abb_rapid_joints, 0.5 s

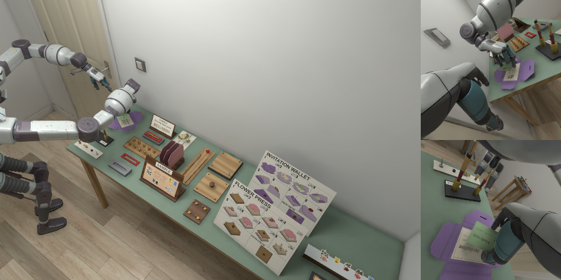R joints 105 16 -75 62 107 -104 -121, 775 12 77, 6 15 -99, -97 24 -3, 43, tips 21 14 153, 21 101 155, 8 54 88. L joints 106 67 -79 115 80 -44 -3, 720 228 156, 19 -5 -98, -64 75 -16, 69, tips 21 3 153, 21 -118 154, 9 -54 92. Torso joints 405. Base. Camera 576 -1624 1466, 34 59 -73, 89 -46 4
T_ROB_R: MoveAbsJ [104.9,15.8,-75.1,61.7,107.3,-103.9,-120.7], vmax, fine, tool0;
T_ROB_R: g_MoveTo 43.3;
T_ROB_R: Set_thumb [21.4,14.1,153.0];
T_ROB_R: Set_index [21.0,101.4,154.5];
T_ROB_R: Set_middle [8.5,54.2,88.3];
T_ROB_L: MoveAbsJ [105.6,67.1,-79.1,114.5,80.0,-43.8,-2.8], vmax, fine, tool0;
T_ROB_L: g_MoveTo 68.6;
T_ROB_L: Set_thumb [21.2,2.8,153.1];
T_ROB_L: Set_index [21.1,-118.0,154.4];
T_ROB_L: Set_middle [8.5,-54.3,92.5];
Set_torso [405.2];
Set_base [0.0,0.0,0.0];

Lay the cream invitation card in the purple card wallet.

T_ROB_R: MoveAbsJ [107.7,10.4,-83.2,51.5,109.4,-108.4,-137.0], vmax, fine, tool0;
T_ROB_R: g_MoveTo 39.7;
T_ROB_R: Set_thumb [21.6,16.6,153.0];
T_ROB_R: Set_index [21.2,98.8,154.5];
T_ROB_R: Set_middle [8.4,54.2,88.2];
T_ROB_L: g_MoveTo 68.4;
T_ROB_L: Set_thumb [21.3,2.9,153.1];
T_ROB_L: Set_index [21.1,-118.2,154.4];
Set_base [0.0,-0.3,0.0];
